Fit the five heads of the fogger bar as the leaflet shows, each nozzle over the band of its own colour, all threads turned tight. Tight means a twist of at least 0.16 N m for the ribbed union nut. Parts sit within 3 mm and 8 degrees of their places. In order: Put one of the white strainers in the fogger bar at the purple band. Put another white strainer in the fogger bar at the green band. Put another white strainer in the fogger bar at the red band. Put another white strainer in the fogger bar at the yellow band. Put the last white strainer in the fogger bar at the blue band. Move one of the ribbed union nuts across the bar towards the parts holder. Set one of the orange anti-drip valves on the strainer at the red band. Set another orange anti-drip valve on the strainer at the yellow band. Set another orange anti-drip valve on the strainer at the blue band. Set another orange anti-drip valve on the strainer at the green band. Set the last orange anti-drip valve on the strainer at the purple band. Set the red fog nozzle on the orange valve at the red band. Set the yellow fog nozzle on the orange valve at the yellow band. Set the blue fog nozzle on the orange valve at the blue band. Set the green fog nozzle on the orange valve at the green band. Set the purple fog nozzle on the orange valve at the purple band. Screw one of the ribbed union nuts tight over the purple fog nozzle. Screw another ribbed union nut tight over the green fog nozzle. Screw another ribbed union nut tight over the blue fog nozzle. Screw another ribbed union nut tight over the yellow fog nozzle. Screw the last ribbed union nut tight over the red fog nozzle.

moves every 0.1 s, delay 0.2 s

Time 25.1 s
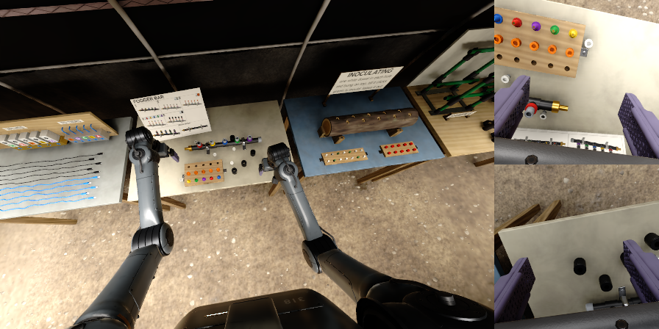C569 R535699315500600500401500486094e564651230 L408687325500600500401500486094e435640239 E492568

hold
B501500497
B502498489
B504497477
B506495466
B508493456
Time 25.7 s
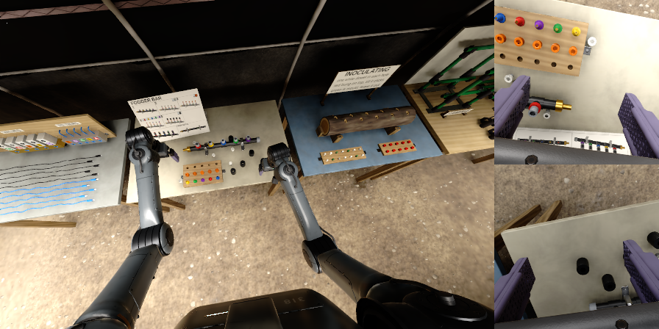C569 R538699315500600500401500488094e565651229 L411687327500600500401500488094e436640241 E492568

B510492447
B511491440
B512490434
B513489429
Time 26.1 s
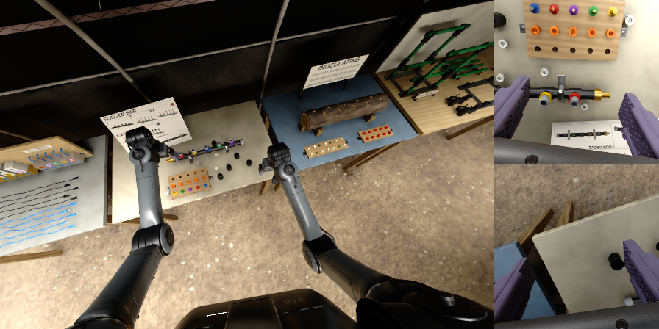C568 R537696320500600500400500491094e562647233 L411683336500600500400500491094e433636248 E492568

B513489425
B513489424
B514489424
B514489426
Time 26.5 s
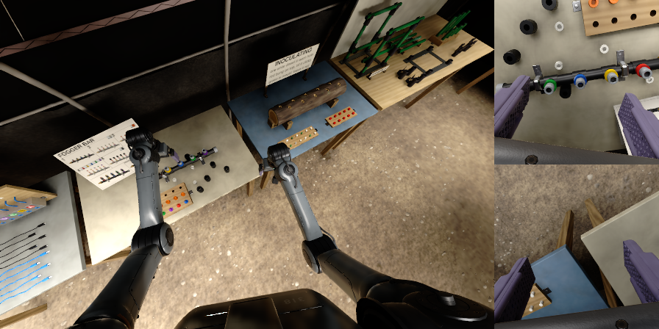C568 R538696319500600500400500493094e561647232 L412683338500600500400500493094e433636250 E492568

B513489430
B511490435
B510491442
B509492450
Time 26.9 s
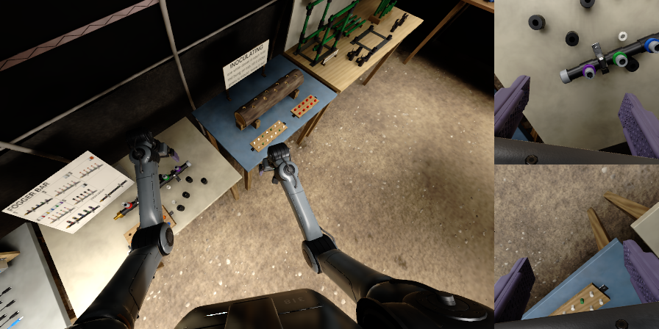C569 R537698318500600500400500490094e563650232 L411686333500600500400500490094e434638246 E492568

B508494459
B506496469
B503497480
B501499491
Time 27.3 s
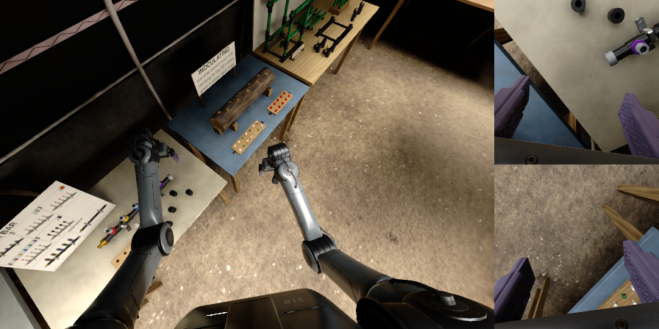C568 R531697319500600500401500488094e559649233 L405685331500600500401500488094e430638244 E492568

hold
hold
hold
hold
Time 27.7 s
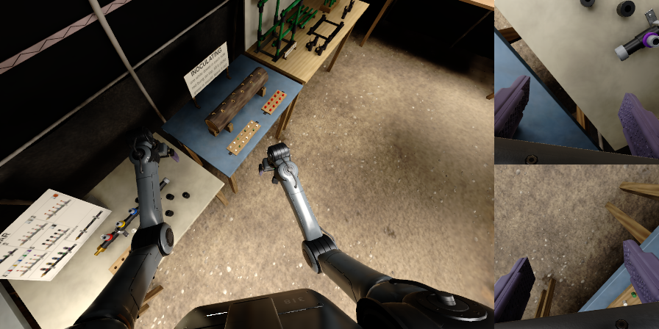C569 R526699315500600500401500487094e554650230 L399686326500600500401500487094e425639239 E492568

E504499
E520497
E547492
E579487
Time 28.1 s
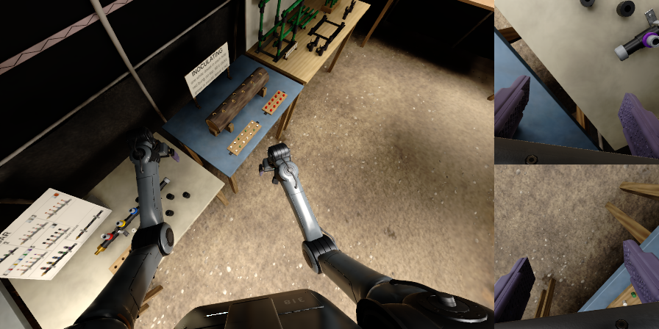C569 R526699315500600500401500487094e555650229 L400686326500600500401500487094e425639240 E493568

E609482
E632478
E647476
E653474
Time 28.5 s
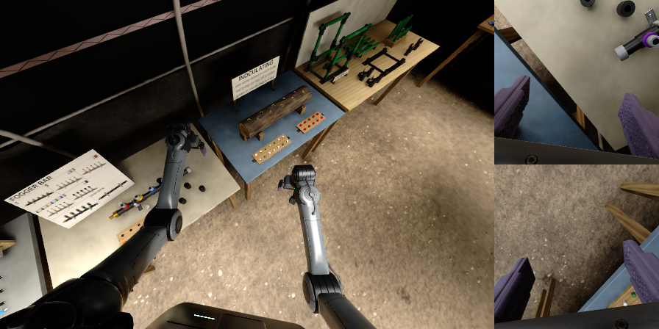C566 R554696305500600500401500515094e557648215 L435684351500600500401500515094e436637261 E517564

E650475
E637477
E616481
E587486
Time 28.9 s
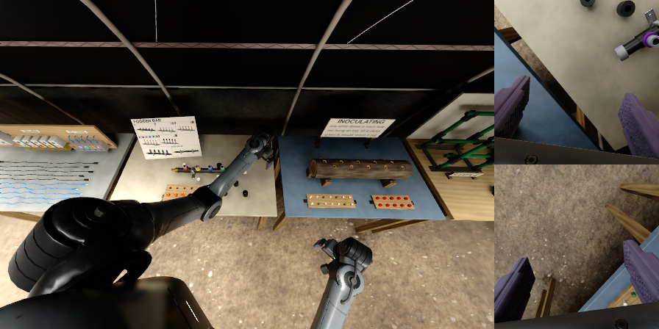C561 R583703252500600500431500572094e530654179 L516690361500600500431500572094e462643288 E555558

E554491
hold
hold
hold
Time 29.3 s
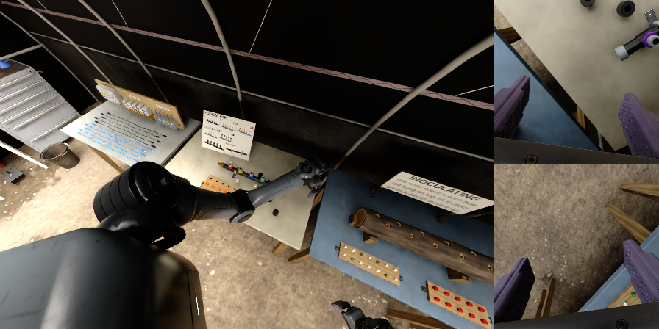C555 R587699215500600500468500595094e509650171 L574686342500600500468500595094e494639300 E573555

hold
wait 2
L490511504500503500500
L478522507500506500460
L465528510500507500460
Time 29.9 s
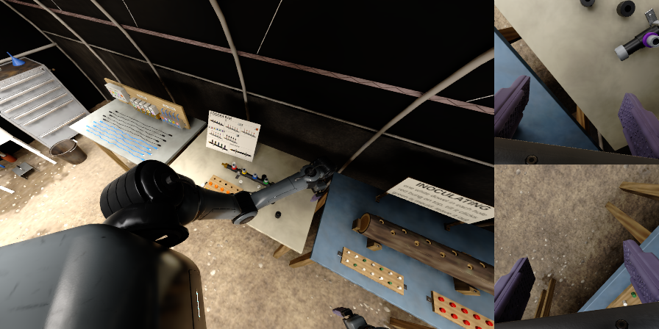C555 R587699212500600500472500596094e506650171 L577686339500600500472500596094e495640300 E573555

L459528513500508500460
L456528514500508500500
L455528514500507500460
L455528514500507500461
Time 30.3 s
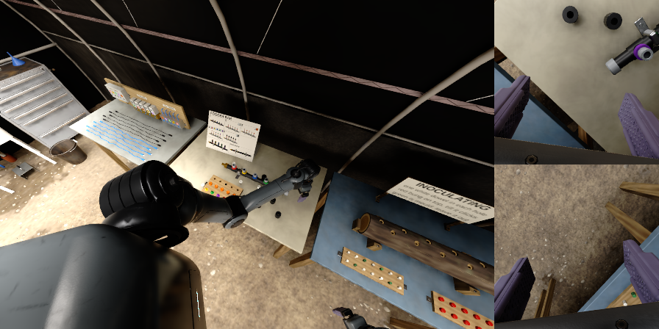C555 R587699212500600500472500596094e506650171 L561699344500600500484500599081e482646297 E573555

L455528514500507500500
L456529514500507500500
L456530514500507500500
L457531514500508500500
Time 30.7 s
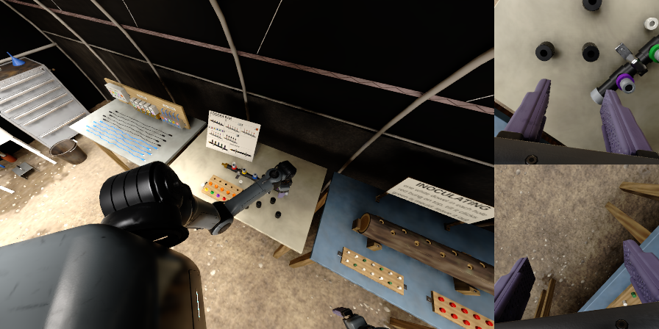C555 R587699212500600500472500596094e506650171 L541711350500600500495500600050e470650293 E573555

L458532514501508500500
L459533513501507500500
L460535512500507500500
L464539511500507500500
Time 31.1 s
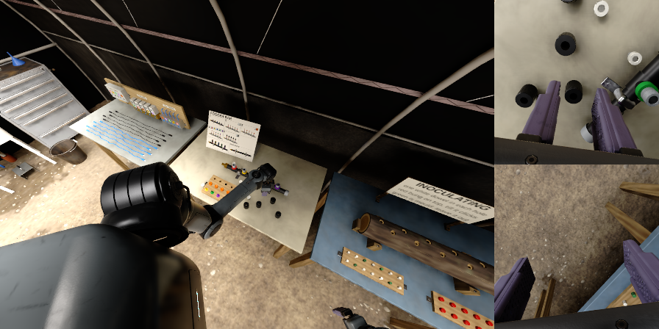C555 R587699212500600500472500596094e506650171 L522726357500600500507500600035e461651292 E573555

L470541510500507500500
L479537507500507500500
L489530504501507500500
L497516501
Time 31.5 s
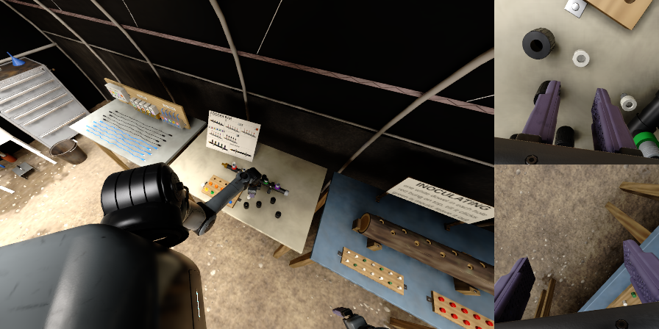C555 R587699212500600500472500596094e506650171 L507743361500600499517501598035e457650298 E573555

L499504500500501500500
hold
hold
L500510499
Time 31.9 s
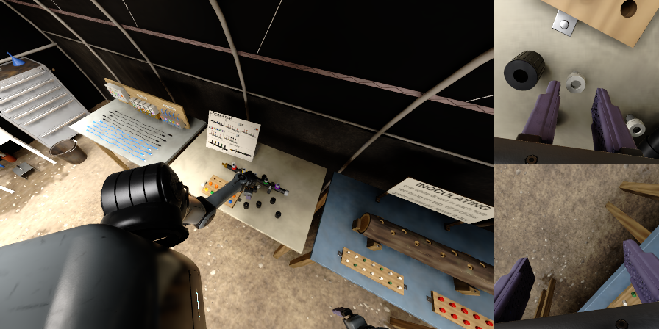C555 R587699212500600500472500596094e506650171 L505749362500600500523500597035e457650300 E573555

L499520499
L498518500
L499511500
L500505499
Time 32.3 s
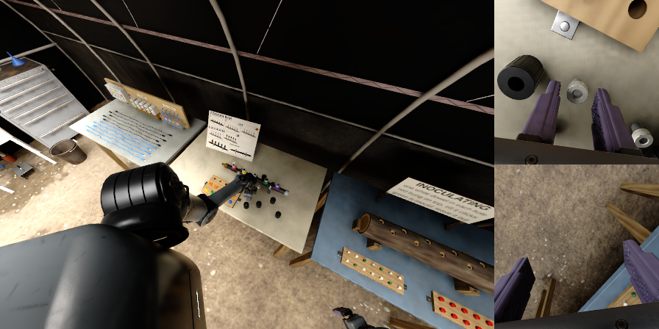C555 R587699212500600500472500596094e506650171 L505755362500600500522500597035e460649303 E573555

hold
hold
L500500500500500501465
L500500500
